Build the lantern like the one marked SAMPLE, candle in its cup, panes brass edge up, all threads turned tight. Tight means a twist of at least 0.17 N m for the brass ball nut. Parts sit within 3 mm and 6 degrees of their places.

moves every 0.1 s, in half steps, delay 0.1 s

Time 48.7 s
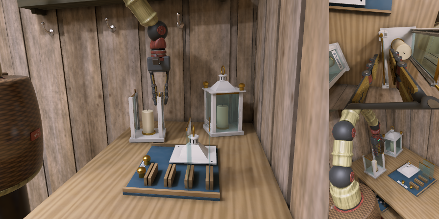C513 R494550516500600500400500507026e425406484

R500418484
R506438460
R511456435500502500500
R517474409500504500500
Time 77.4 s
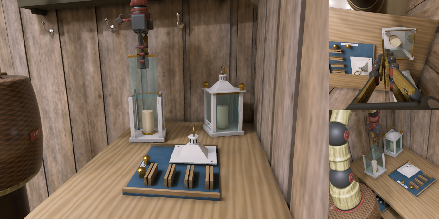C513 R478514501500600500507500600003e401380469

R497566496e543532517
R497586498e548544520
R497590498e550550521
R497590498501500498500e550552521
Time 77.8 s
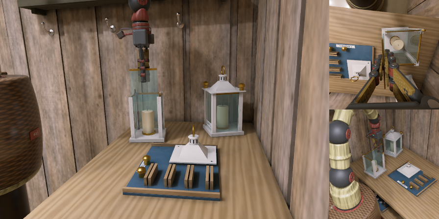C513 R478529501500600500507500600003e407385472

R497588498e548552520
R497578498e547550519
R497568498
R497548498
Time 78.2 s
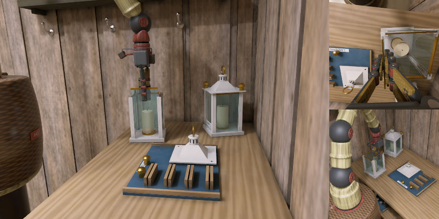C513 R478546501500600500507500600003e416394475

R497534498
R497520498
R497514496500500500520
R496508495
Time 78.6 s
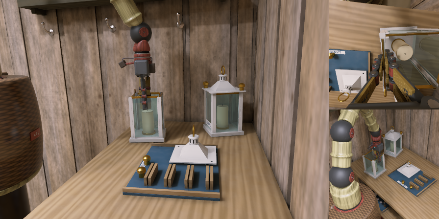C513 R478554502500600500507500600003e420399477

hold
R497498498
hold
hold
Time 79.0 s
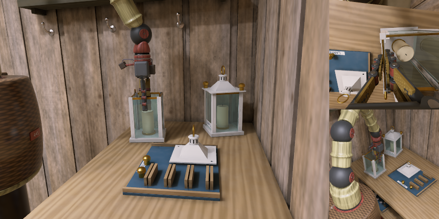C513 R478555501500600500507500600008e421400477

hold
hold
hold
hold
R497484496
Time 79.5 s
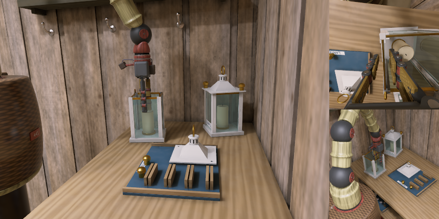C513 R478555501500600500507500600026e421400477

R497468496
R498442499
R498422499500500500539
R502412497500496500500
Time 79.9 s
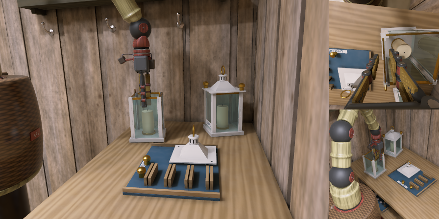C513 R478548501500600500507500600026e418397476

R503418490500492500500
R513438482500482500500
R521456475500470500500
R530478467499462502500
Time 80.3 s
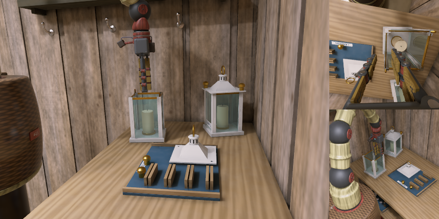C513 R480533499501600500498500600042e412388473

R535488462499462502500
R535500458499462502500
R535502458500462500500
R534504455500460500500
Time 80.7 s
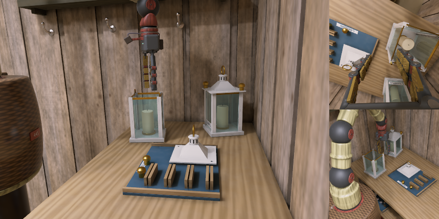C513 R487532492499600500471500596065e414389469

R539506455501462498500
R540510454501462498500
R540512454501462498500
R540516454498460499500
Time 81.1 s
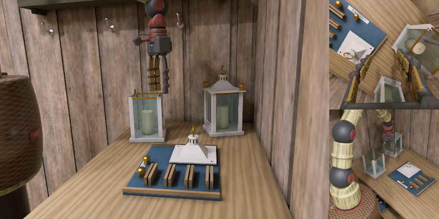C513 R495534483500600501447499585065e420392465

R540518454498460499500
R540520454498462499500
R540520454501462498500
R540522454501462498500
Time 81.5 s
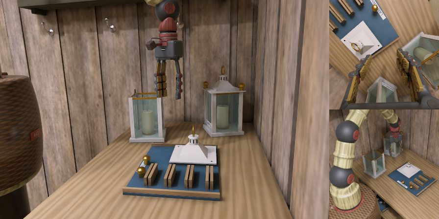C513 R504538474499600500426499567065e426398461

R538524453500462500500
R538524453498462499500
R541524452499460497500
R541524452501460498500
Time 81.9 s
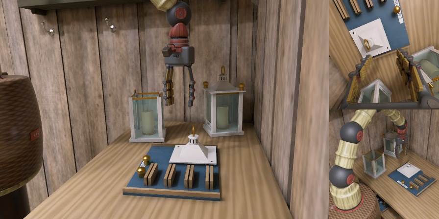C513 R512544465499600500411499545065e433404457

R540526454501462498500
R533530461500470500500
R525534468498478499500
R513528482499488497500
